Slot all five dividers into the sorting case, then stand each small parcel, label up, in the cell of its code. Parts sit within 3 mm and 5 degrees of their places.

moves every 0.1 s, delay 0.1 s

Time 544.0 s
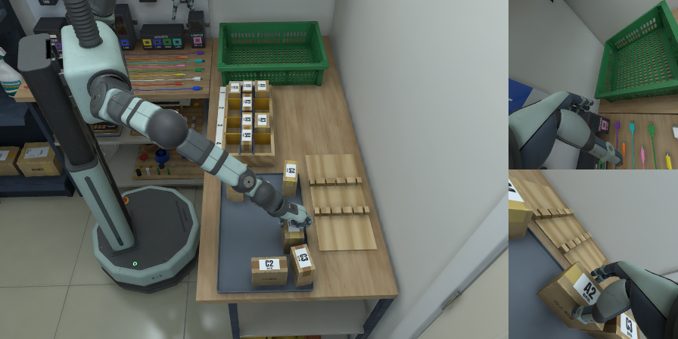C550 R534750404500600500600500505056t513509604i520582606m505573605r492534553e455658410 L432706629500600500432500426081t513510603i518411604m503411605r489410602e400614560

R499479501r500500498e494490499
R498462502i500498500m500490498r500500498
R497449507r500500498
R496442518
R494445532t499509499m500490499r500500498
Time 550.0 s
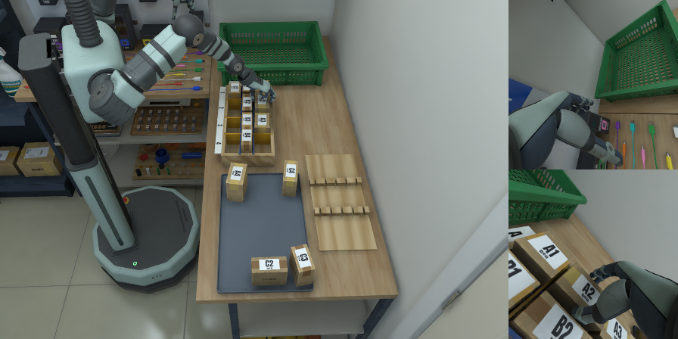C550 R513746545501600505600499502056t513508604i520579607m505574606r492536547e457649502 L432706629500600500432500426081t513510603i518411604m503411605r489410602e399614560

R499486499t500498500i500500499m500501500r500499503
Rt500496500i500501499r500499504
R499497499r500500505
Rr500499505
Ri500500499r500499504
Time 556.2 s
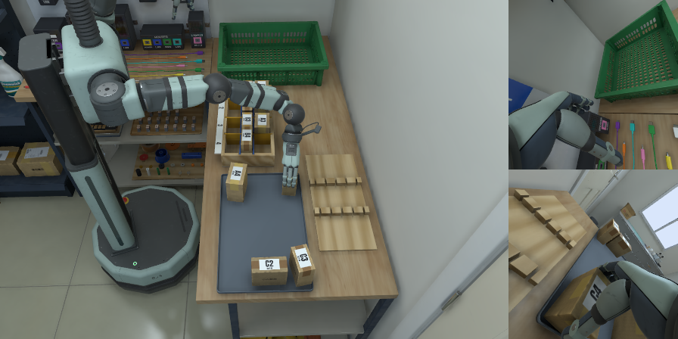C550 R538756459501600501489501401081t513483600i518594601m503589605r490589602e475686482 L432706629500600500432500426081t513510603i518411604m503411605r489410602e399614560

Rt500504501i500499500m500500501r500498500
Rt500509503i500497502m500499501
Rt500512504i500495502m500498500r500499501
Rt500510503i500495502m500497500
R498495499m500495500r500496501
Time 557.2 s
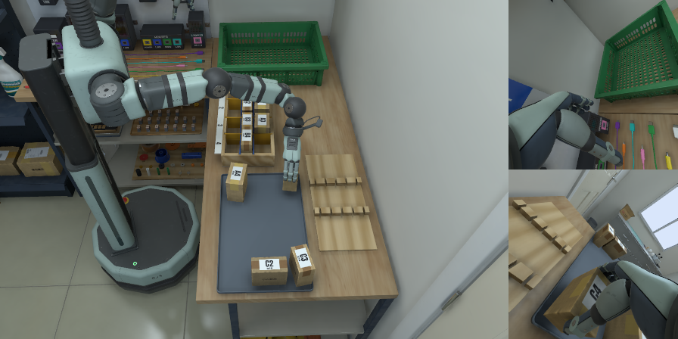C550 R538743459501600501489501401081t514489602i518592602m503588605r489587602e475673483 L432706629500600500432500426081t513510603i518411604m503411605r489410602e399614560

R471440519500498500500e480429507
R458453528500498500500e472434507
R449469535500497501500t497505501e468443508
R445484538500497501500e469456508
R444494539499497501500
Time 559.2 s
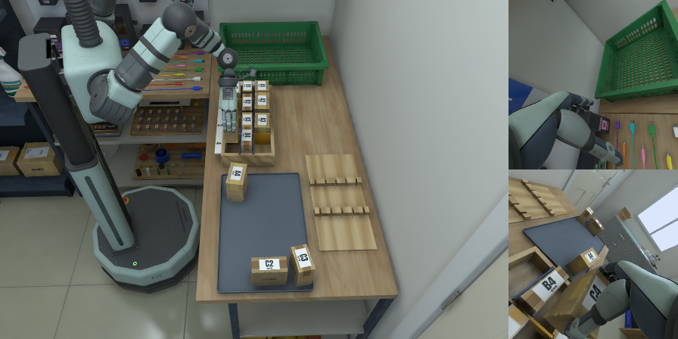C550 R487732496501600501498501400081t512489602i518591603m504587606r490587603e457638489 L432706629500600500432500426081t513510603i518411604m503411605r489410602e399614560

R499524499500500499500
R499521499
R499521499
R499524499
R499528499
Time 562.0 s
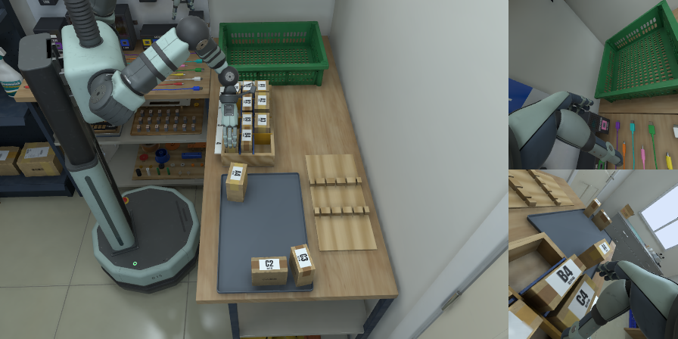C550 R487742496502600502498502400081t512482599i518597600m504598601r490598598e460643490 L432706629500600500432500426081t513510603i518411604m503411605r489410602e399614560

R499474495
R501487488500501500500
R503496474499503500500
R505499459499504501500
R506500447500505501500
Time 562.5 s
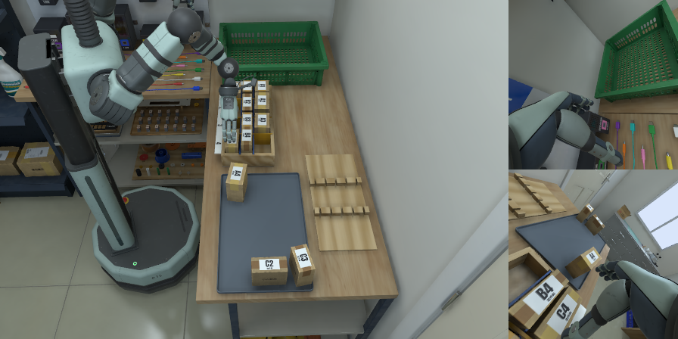C550 R488735486501600501495501400081t513482599i518597600m504598601r490598598e460637483 L432706629500600500432500426081t513510603i518411604m503411605r489410602e399614560

R506500439501505500500
R506504439500505500500
R506511443500506500500
R505516454500505500500
R503517469500503500500
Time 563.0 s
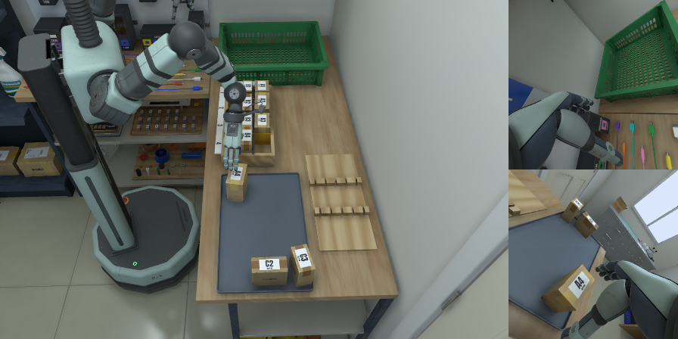C550 R492739457501600502485502401081t513482599i518597600m504598601r490598598e464637463 L432706629500600500432500426081t513510603i518411604m503411605r489410602e399614560

R501513483
hold
hold
hold
hold
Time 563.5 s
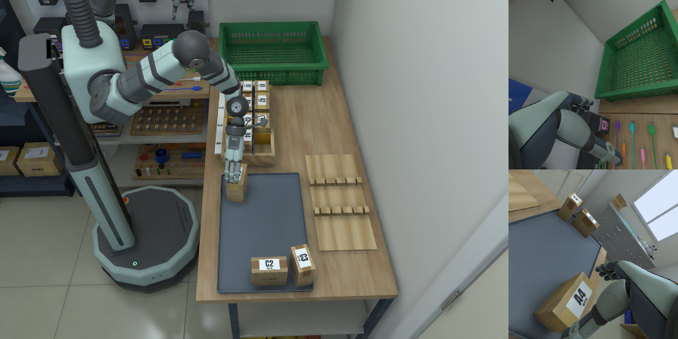C550 R492743453501600502484502401081t513482599i518597600m504598601r490598598e466639461 L432706629500600500432500426081t513510603i518411604m503411605r489410602e399614560

hold
R500500500
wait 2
R499499500
hold
R499500500
R499504500
R499509501499501500500
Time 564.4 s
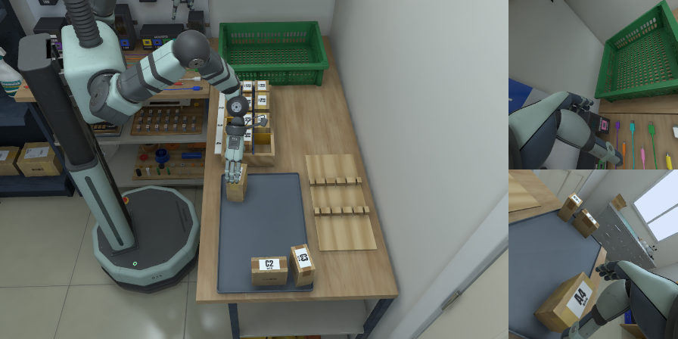C550 R493743453501600502484502401081t513482599i518597600m504598601r490598598e466640461 L432706629500600500432500426081t513510603i518411604m503411605r489410602e399614560

R499514500
R499517500500500500500
R498516500
R498513500
R499507500
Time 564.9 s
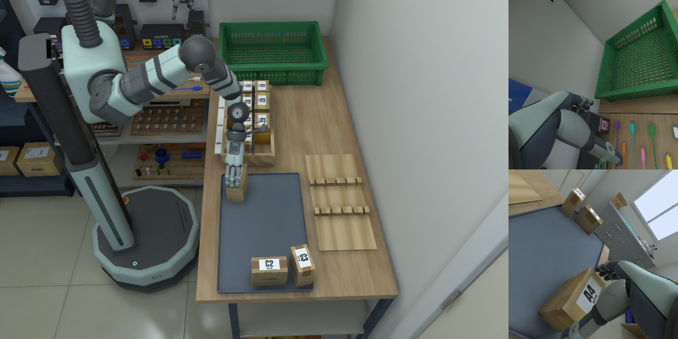C550 R493750453500600501484501401081t513482599i518597600m504598601r490598598e469645463 L432706629500600500432500426081t513510603i518411604m503411605r489410602e399614560

hold
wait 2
Rt500504502i500496502m500496502r500496502
Rt500506503i500495503m500495503r500495503
Rm500495503r500495503
Ri500501500m500495503r500495503
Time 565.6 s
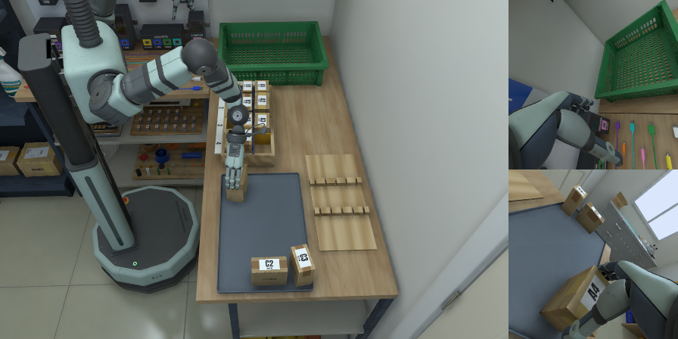C550 R493752453501600501484501401081t513485601i518594602m504594603r490594600e470646463 L432706629500600500432500426081t513510603i518411604m503411605r489410602e399614560

Rt500504502m500495502r500495502
Rt500499500m500494501r500494501
Rt500498499m500494500r500495500
Rt500505501i499495502m500499500r500499500
Rt500512503i499492503r500499500
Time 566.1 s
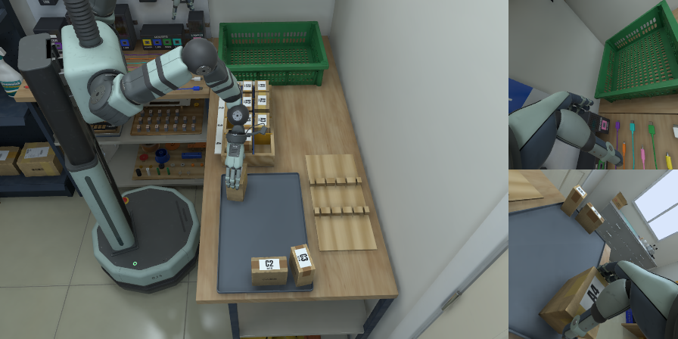C550 R493752453501600501484501401081t512485601i518595601m504588605r490588602e470646463 L432706629500600500432500426081t513510603i518411604m503411605r489410602e399614560

Rt500516504i499491503m500500501r500499500
R499495499t500512503m500497501r500497501
R499488499i500494502m500496501
R499475500r500496501
R500460501t499509502r500497501e484475494
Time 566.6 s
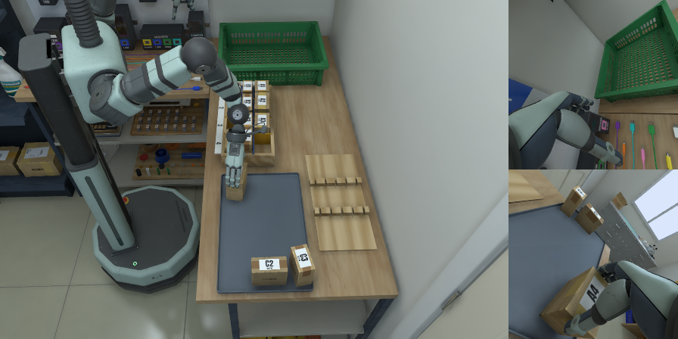C550 R493750453501600501484501401081t513490603i517591603m504589605r490589602e469644463 L432706629500600500432500426081t513510603i518411604m503411605r489410602e399614560

R503447508500499500500
R508441519500498500500
R515447532500497500500
R522460546500496500500
R527476554500495500500
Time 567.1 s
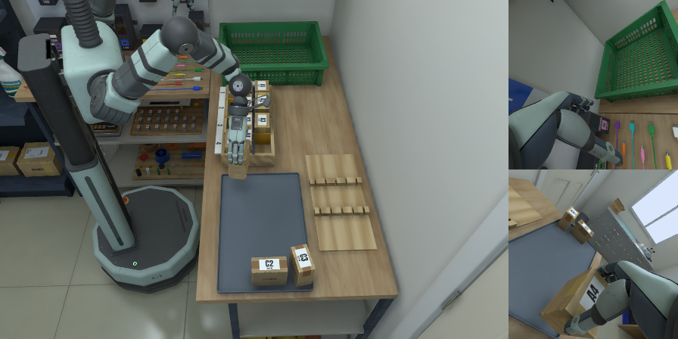C550 R496725460501600502487502401081t513490603i518591603m504589605r490589602e458630466 L432706629500600500432500426081t513510603i518411604m503411605r489410602e399614560

R529490558500494500500
R527498555500494500500
R525501550500494500500
R519504540501495500500t498509502
R513509527
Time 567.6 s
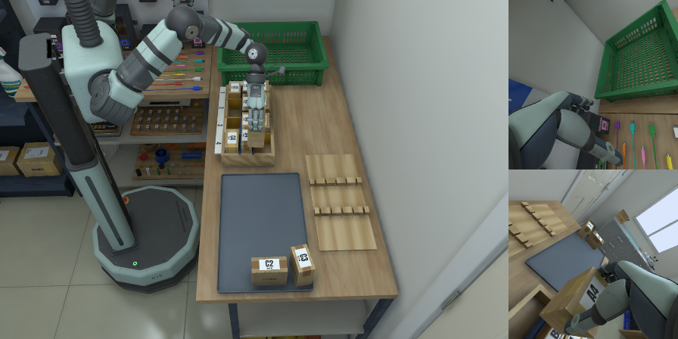C550 R512719491500600501498501400081t513490603i518591603m504589606r490589602e457643496 L432706629500600500432500426081t513510603i518411604m503411605r489410602e399614560

R507509514
R502504504500499499500
R500500500
hold
hold
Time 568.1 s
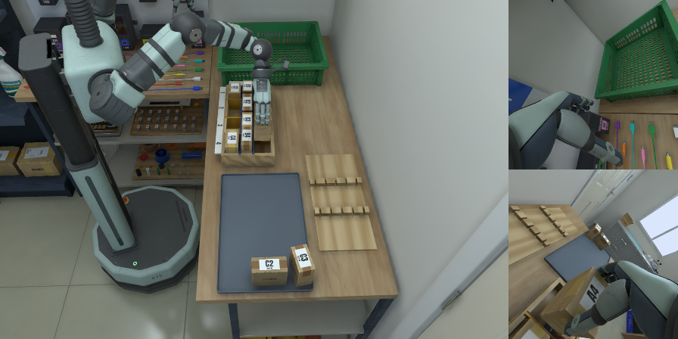C550 R515722497500600502500502400081t512489603i518591603m504589606r490589602e457647500 L432706629500600500432500426081t513510603i518411604m503411605r489410602e399614560

R499505497500500499500
R499512496500500498500
R499519496500501498500i500496501
R499523497500501498500
R499524498500500499500
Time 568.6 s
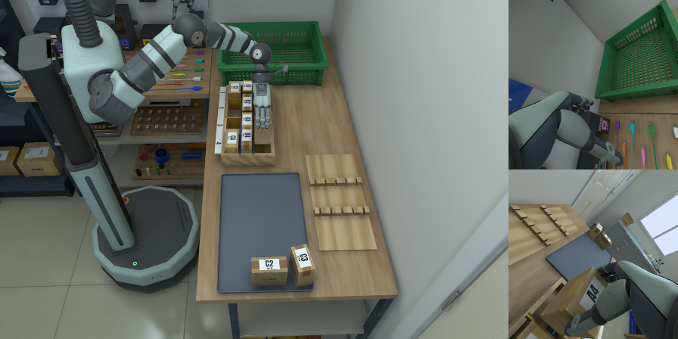C550 R515728496503600501499501400081t512489603i518590603m504589606r490589602e460650498 L432706629500600500432500426081t513510603i518411604m503411605r489410602e399614560

R499522499
R499519499
R499519499
R498523499
R498526499
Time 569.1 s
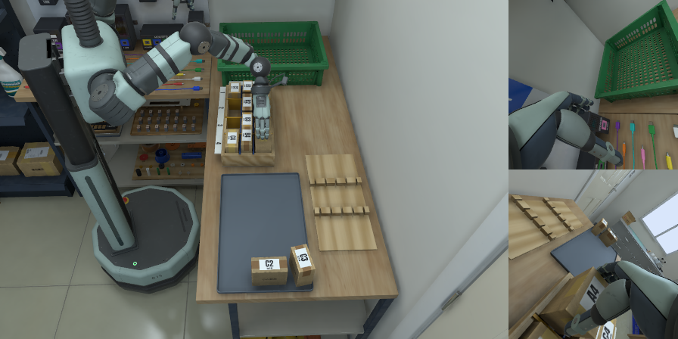C550 R515740496503600501500501400081t512489603i518590603m504589606r490589602e463657498 L432706629500600500432500426081t513510603i518411604m503411605r489410602e399614560

R499522499
R499514499
R499506499
hold
hold
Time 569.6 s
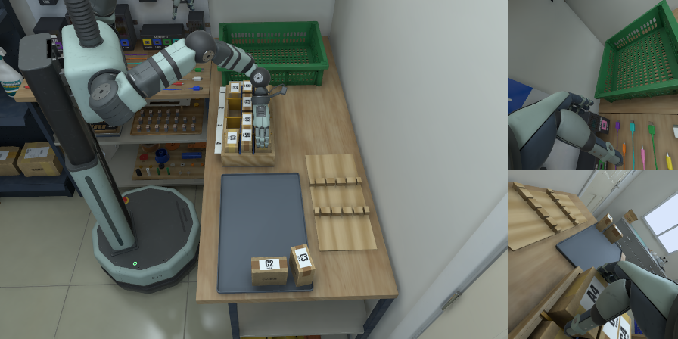C550 R515749496503600501499501400081t512489603i518590603m504589606r490589602e465661498 L432706629500600500432500426081t513510603i518411604m503411605r489410602e399614560

hold
hold
hold
R498499498
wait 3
Rt500505501i500499501m500498500r500498501
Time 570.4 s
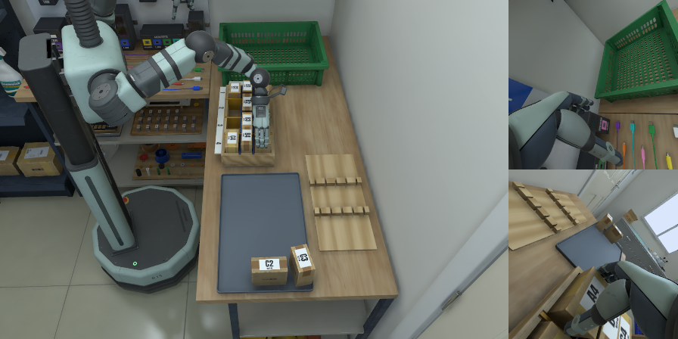C550 R515749496503600501500501400081t512489603i518590603m504589606r490589602e465661498 L432706629500600500432500426081t513510603i518411604m503411605r489410602e399614560

Rt499500500i500499500m500500501r500500501
Rt500499500i500500499m500501500r500501500
Ri500500499
Rt500499500m500501499r500501499
Ri500502500m500502499r500502499
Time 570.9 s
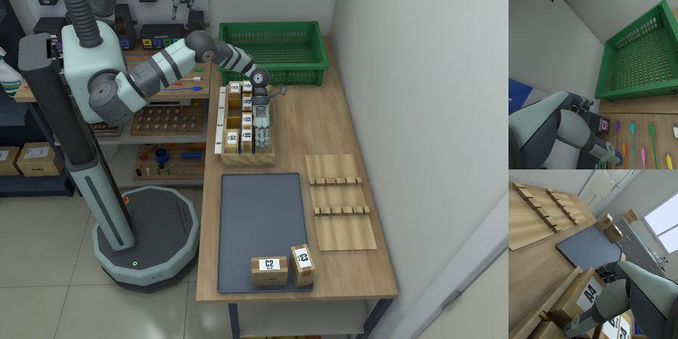C550 R515748496503600501499501400081t512487602i518591602m504591605r490590602e465661498 L432706629500600500432500426081t513510603i518411604m503411605r489410602e399614560

R499498499t500496499i500504498m500504497r500504498
R499494499t500497499
R499488498i500502499m500502499
R499481498t501499499m500500501
R499480499t501500500m500499501
R499485499t501501500i500499501m500499500
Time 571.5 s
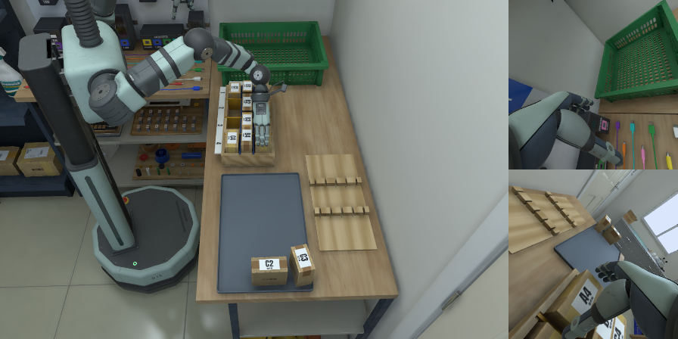C550 R515743496503600501499501400081t512484601i518595601m503594604r489594600e464657498 L432706629500600500432500426081t513510603i518411604m503411605r489410602e399614560

R499491499i500498501
Ri500498501
hold
hold
B500499504
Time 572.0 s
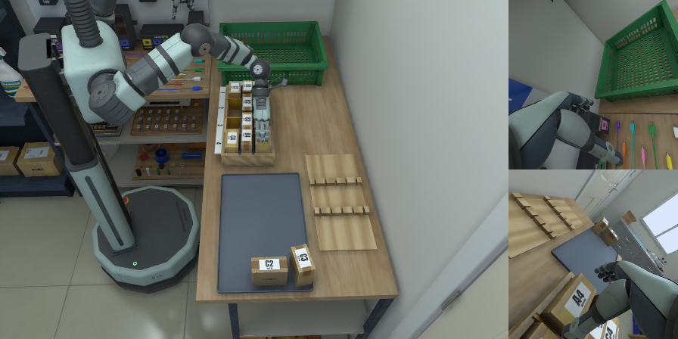C550 R515740496503600501500501400081t513486601i518593602m503593603r489594600e463655498 L432706629500600500432500426081t513510603i518411604m503411605r489410602e399614560

B499495515
B499489531
B499484548
B499480560
B498477569
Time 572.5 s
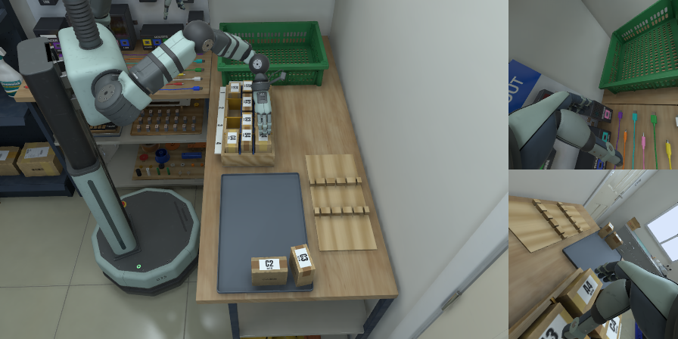C550 R517740508503600502512501401081t513486601i518593602m503593603r489594600e465655504 L417706630500600500442500418081t513510603i518411604m503411605r489410602e394614558

B498476572
B499476572
B499478567
B499481558
B499485545
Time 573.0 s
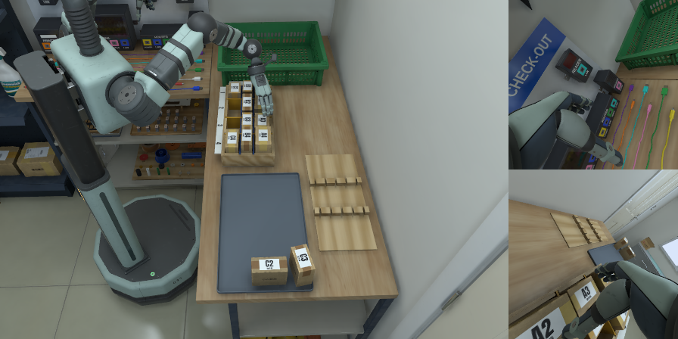C550 R515740532503600502536501407081t513486601i518593602m503593603r489594600e466656516 L389706627500600500464500407081t513510603i518411604m503411605r489410602e384614551

B499490530
hold
hold
hold
hold
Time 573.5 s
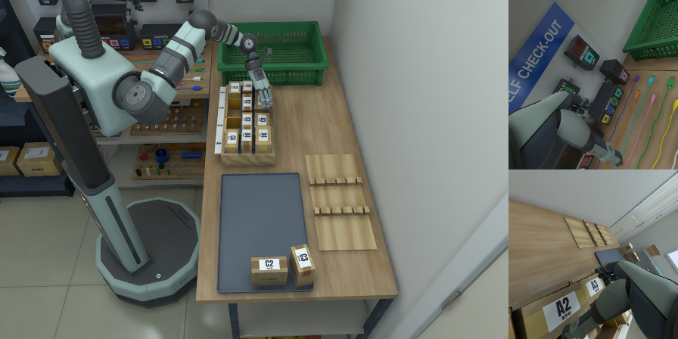C550 R514740537503600503541501409081t513486601i518593602m503593603r489594600e466656518 L383706625500600500469500405081t513510603i518411604m503411605r489410602e382614549

hold
hold
hold
Ri500499501r500498500
Rt500502501i501498502m501499501r500481502
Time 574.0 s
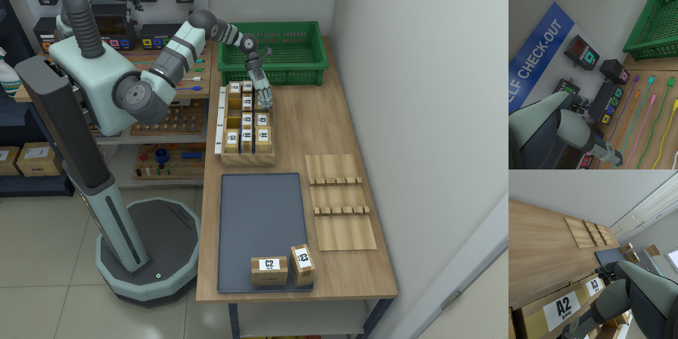C550 R514740538503600503541501409081t513486601i518593602m503593603r489594600e466655518 L383706625500600500469500405081t513510603i518411604m503411605r489410602e382614549

Rt500503501i502497502m501498501r501453491
Rt500504502i502496502m502497502r502444466
Rm501497501r502461458
Rr502484467
hold
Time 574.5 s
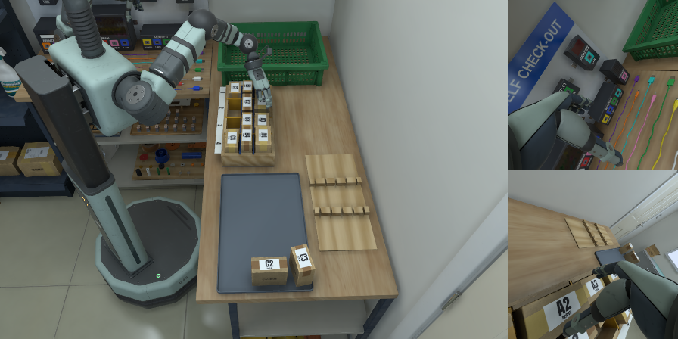C550 R514740538502600503541501409081t513489603i520589604m505590605r492534563e466655518 L383706625500600500469500405081t513510603i518411604m503411605r489410602e382614549

Rr500499494
R500499497r500500496
R500498492
R502496483
R505496467500501500500
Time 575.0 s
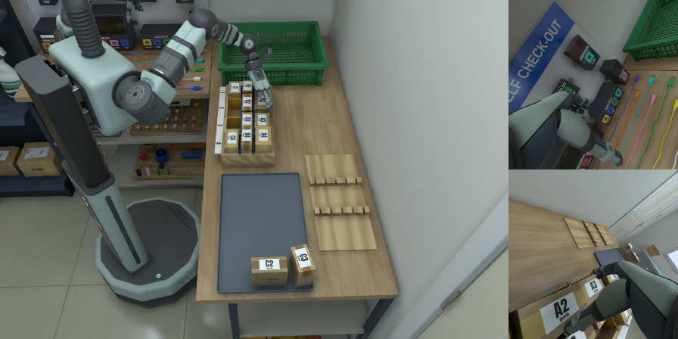C550 R514739535503600502541501409081t513490603i520589604m505590605r492534556e468653516 L383706625500600500469500405081t513510603i518411604m503411605r489410602e382614549

R507498453500502500500
R509499442
R510499437500502500500
R510499436500502501500
R509500436500502501500
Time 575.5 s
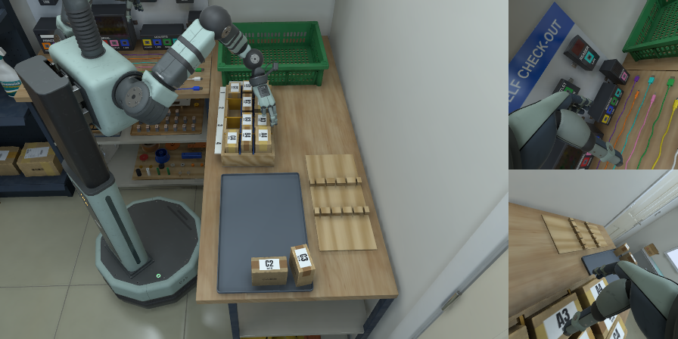C550 R519739510503600503538501407081t513490603i520589604m505590605r492534556e477644501 L384706625500600500469500405081t513510603i518411604m503411605r489410602e382614549

R509499436500502500500
R509499436500503500500
R509499436
R509500436499502500500
R509500436499502500500
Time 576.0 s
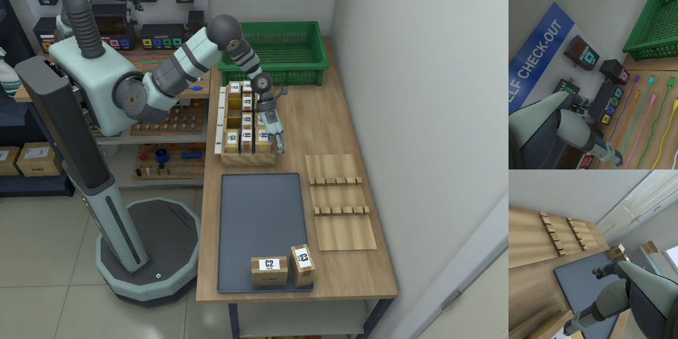C550 R524739477502600503534502406081t513490603i520589604m505590605r492534556e485637477 L384706625500600500469500405081t513510603i518411604m503411605r489410602e382614549

R509499436500503500500
R509499437500503500500
R510499437
R510499437499502500500
R509499437500502500500
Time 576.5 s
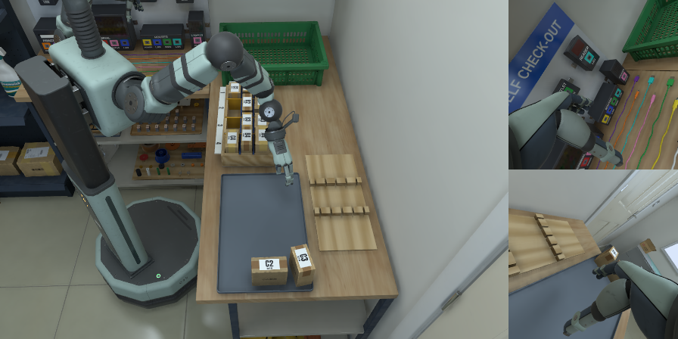C550 R530739440501600502530502405081t513490603i520589604m505590605r492534556e486636450 L384706625500600500469500405081t513510603i518411604m503411605r489410602e382614549

R509499437500502500500
R509500437500502500500e496504474
R508500437499503500500e499502491
R508499437499503500500e502503500
R509498438500502500500e504508497
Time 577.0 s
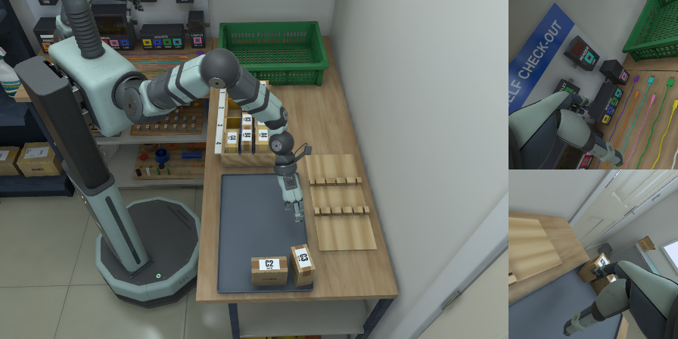C550 R534740410501600502526502404081t513490603i520589604m505590605r492534556e485638439 L384705625500600500469500405081t513510603i518411604m503411605r489410602e382614549

R509498439500502500500
R508500441500502500500
R507502447500502500500
R505506462
R502509476499501499500
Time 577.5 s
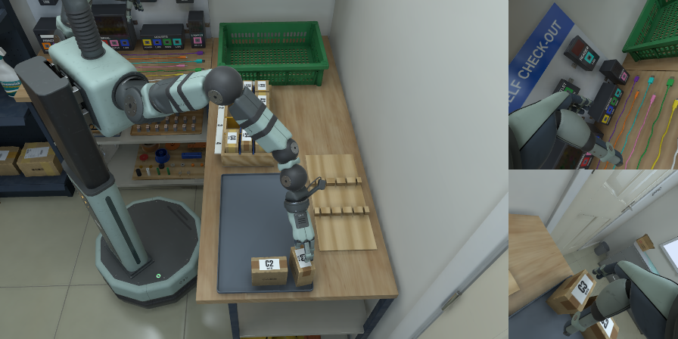C550 R540741379500600503523502403081t513490603i520589604m505590605r492534556e487646431 L384705624500600500469500405081t513510603i518411604m503411605r489410602e382614549

R500507490
R499502497
hold
hold
hold
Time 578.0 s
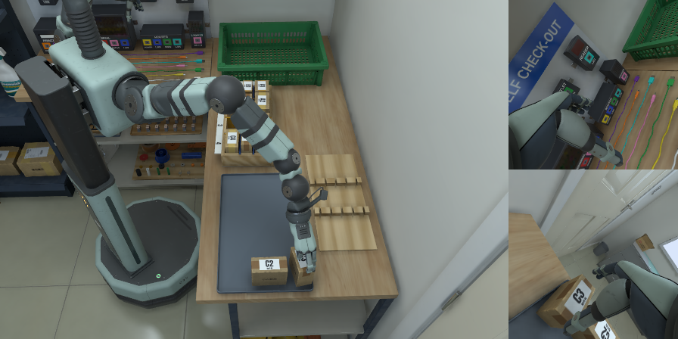C550 R540743376501600502523501403081t513490603i520589604m505590605r492534556e488649429 L384706625500600500469500405081t513510603i518411604m503411605r489410602e382614549

hold
R498499502
hold
hold
hold
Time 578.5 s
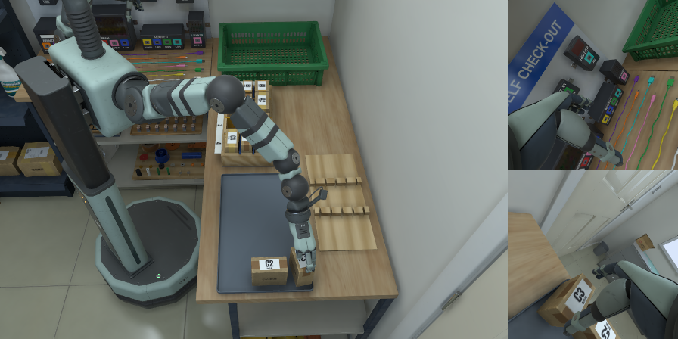C550 R540743377501600502523501403081t513490603i520589604m505590605r492534556e488649430 L384706625500600500469500405081t513510603i518411604m503411605r489410602e382614549

hold
R498503499
R497507499
R497511499
R497513499499500500500
R497513499
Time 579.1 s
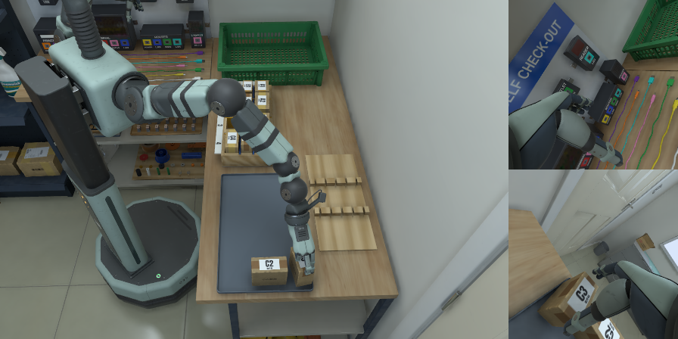C550 R539746376501600501523501403081t513490603i520589604m505590605r492534556e488650429 L384706625500600500469500405081t513510603i518411604m503411605r489410602e382614549

R498510500
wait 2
R498499500
hold
Rt500501500i500498500m500498500
R499499500t500504501i500495501m500494500
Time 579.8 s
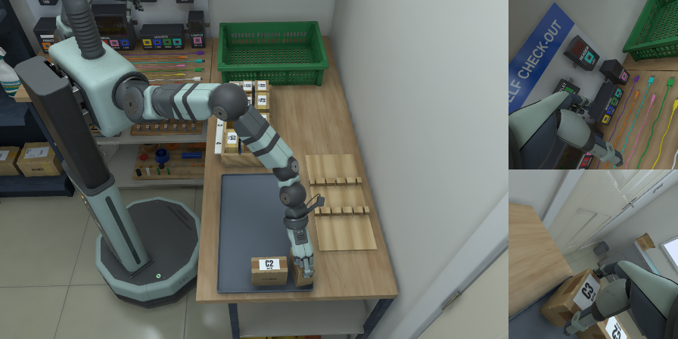C550 R539750376501600501523501403081t513490603i520589604m505590605r492534556e489654428 L384706625500600500469500405081t513510603i518411604m503411605r489410602e382614549

Ri500495501
Rt500506501i500493500m500494500
Rt500503500i500499500m500494500
Rm500499500
Rt500507502i500498501m500498501r500500499
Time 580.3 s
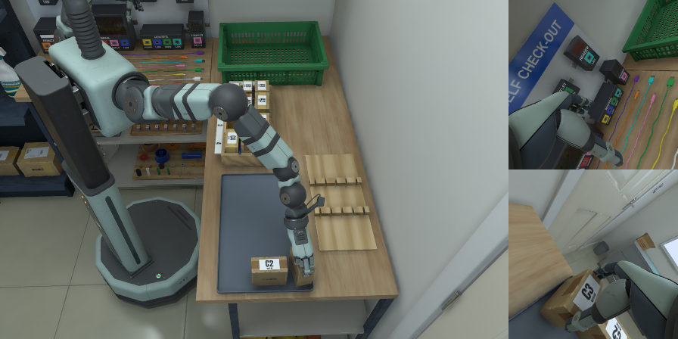C550 R539750376500600501523501403078t513493604i520584605m505583605r492534556e489654428 L384706625500600500469500405081t513510603i518411604m503411605r489410602e382614549

Rt500512503i500495502m500496501r500500498
R499497500t500514503i500493502m500493501r500500497
R499492500i500493501m500493500
R499483500r500500498
R498466500r500500498
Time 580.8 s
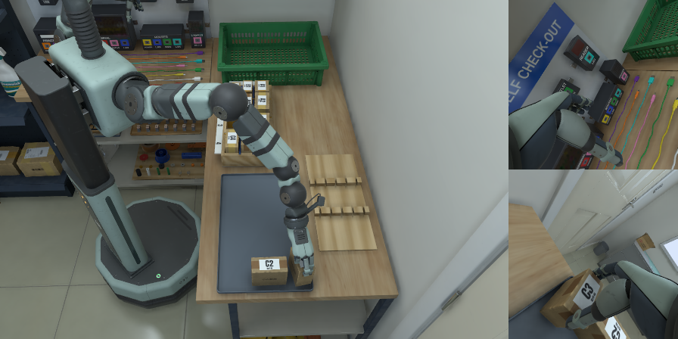C550 R539748376500600501523501403076t513495605i520583606m505583606r492534553e489651429 L384706625500600500469500405081t513510603i518411604m503411605r489410602e382614549

R498452502r500500498
R495442509500501500500e488463524
R491442519r500500498e488462536
R485453535500502500500e485463540
R481468548500502500500
